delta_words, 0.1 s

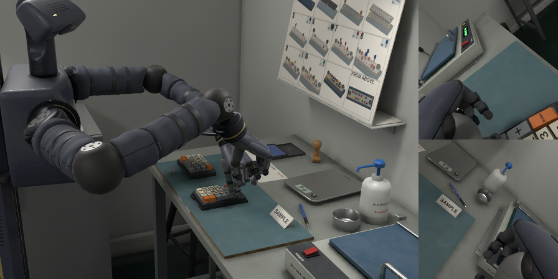R 93 569 1194, -7 100 -3, 90 8 43, 11, tips 15 28 124, 15 66 126, 6 43 74, -10 41 66, -21 39 60. L 76 735 1475, 6 99 -13, -39 14 91, 11, tips 15 -29 124, 15 -66 126, 6 -44 74, -10 -40 66, -22 -39 59. Base. Camera 793, 0 36 93, 100 -1 0

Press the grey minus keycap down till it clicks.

R right 1 down 1t500500500i500499500m500500500r499500500l500499499 L left 1 down 19 away 3 tipaway 0 open 2t500502501i499500500m500501499r500500500l500500500 B500500500
